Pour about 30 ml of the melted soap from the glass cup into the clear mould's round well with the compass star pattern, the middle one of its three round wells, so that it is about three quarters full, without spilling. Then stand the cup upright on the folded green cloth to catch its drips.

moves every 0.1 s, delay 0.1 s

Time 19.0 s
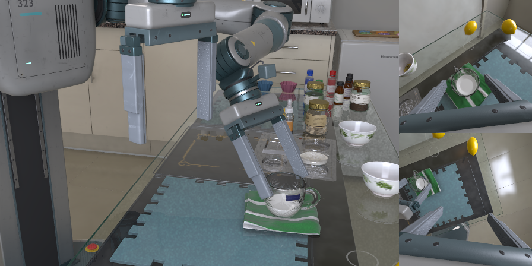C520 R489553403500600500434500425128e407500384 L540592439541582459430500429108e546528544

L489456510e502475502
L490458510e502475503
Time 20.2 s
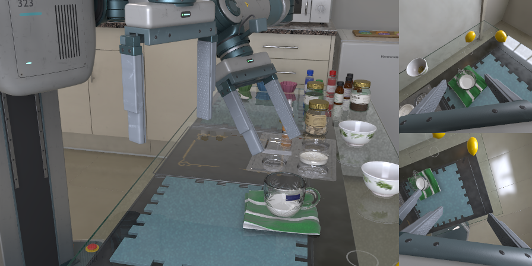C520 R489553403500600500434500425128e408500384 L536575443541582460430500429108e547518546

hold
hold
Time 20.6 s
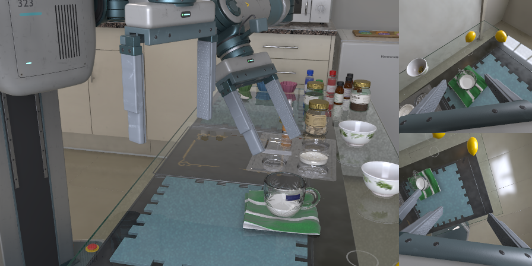C520 R489553403500600500434500425128e408500384 L536575443541582460430500429108e547518546

hold
hold
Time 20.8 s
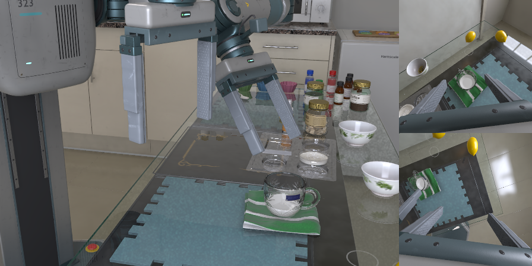C520 R489553403500600500434500425128e408500384 L536575443541582460430500429108e547518546

hold
hold
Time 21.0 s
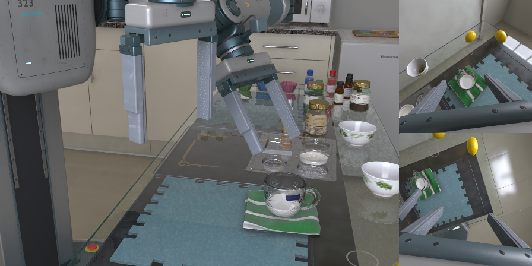C520 R489553403500600500434500425128e408500384 L536575443541582460430500429108e547518546

hold
hold
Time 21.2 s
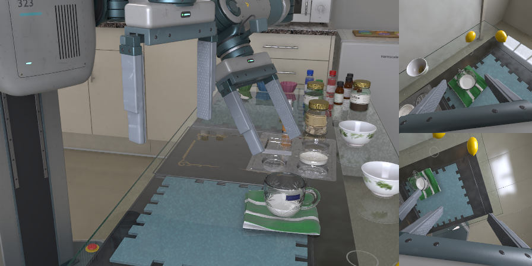C520 R489553403500600500434500425128e408500384 L536575443541582460430500429108e547518546

hold
L499499500
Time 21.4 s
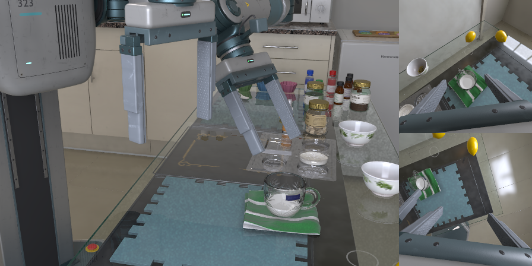C520 R489553403500600500434500425128e408500384 L536575443541582460430500429108e547518546

hold
hold
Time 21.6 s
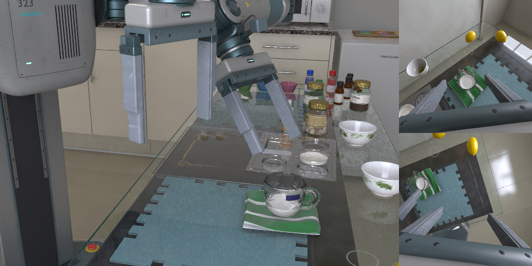C520 R489553403500600500434500425128e408500384 L536575443541582460430500429108e547518546

hold
hold
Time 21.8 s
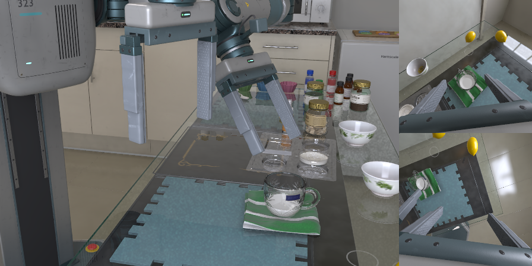C520 R489553403500600500434500425128e408500384 L536575443541582460430500429108e547518546

hold
hold
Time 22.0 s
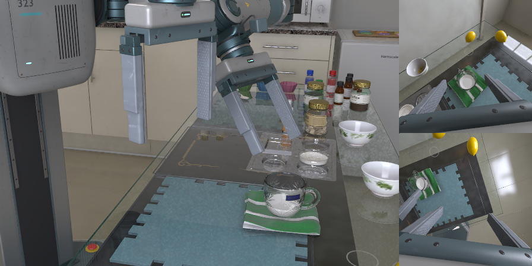C520 R489553403500600500434500425128e408500384 L536575443541582460430500429108e547518546

done
